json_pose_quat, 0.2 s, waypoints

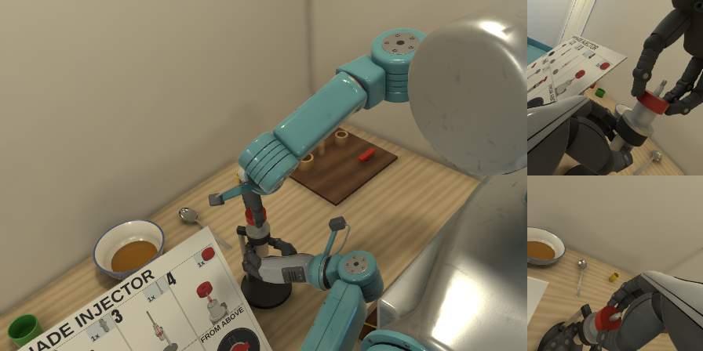R 481 -17 233, 1 2 -100, 84 -54 -1, 34, tips 15 22 124, 24 70 125, 6 70 125. L 475 -12 143, 89 -31 -33, -33 -94 -1, 25, tips 15 -25 125, 24 -65 126, 6 -65 125. Base. Camera -16 375 857, 58 -49 -65, -71 -70 -10
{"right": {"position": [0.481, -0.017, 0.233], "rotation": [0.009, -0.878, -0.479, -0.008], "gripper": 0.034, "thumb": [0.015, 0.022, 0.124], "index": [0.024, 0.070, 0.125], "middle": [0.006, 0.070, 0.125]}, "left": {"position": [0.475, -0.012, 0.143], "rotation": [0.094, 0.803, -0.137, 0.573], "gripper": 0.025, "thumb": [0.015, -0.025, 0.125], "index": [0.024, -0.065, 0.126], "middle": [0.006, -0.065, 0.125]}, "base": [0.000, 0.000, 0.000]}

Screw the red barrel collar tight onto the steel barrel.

{"right": {"position": [0.481, -0.018, 0.233], "rotation": [0.002, -0.967, -0.254, -0.009], "gripper": 0.019, "thumb": [0.016, 0.034, 0.121], "index": [0.023, 0.066, 0.124], "middle": [0.006, 0.064, 0.124]}, "left": {"position": [0.475, -0.013, 0.143], "gripper": 0.010, "thumb": [0.017, -0.040, 0.122], "index": [0.023, -0.055, 0.123], "middle": [0.006, -0.059, 0.123]}}
